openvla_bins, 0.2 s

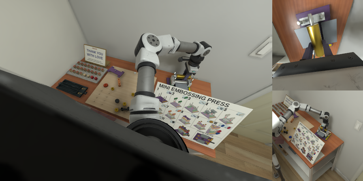R 370 -107 704, 0 56 83, 13 -82 55, 32. Base. Head 22 56. Camera 641, 0 -56 -83

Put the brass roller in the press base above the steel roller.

128 131 131 128 128 128 44 128 128 128 128 128
